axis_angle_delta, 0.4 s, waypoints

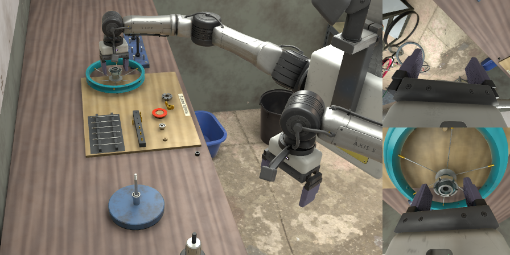R 320 -808 914, -1 0 -100, 94 -33 -1, 68. L 500 136 1140, 0 0 -100, 0 -100 0, 94. Base. Camera 1157 561 1830, -54 -60 -60, -77 64 5

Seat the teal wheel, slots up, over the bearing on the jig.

right position: 0.0 0.1 -0.7; rotation: -0.29 -0.87 0.39 0.1
left position: 0.0 0.0 0.0
base: 0.0 0.0 0.0
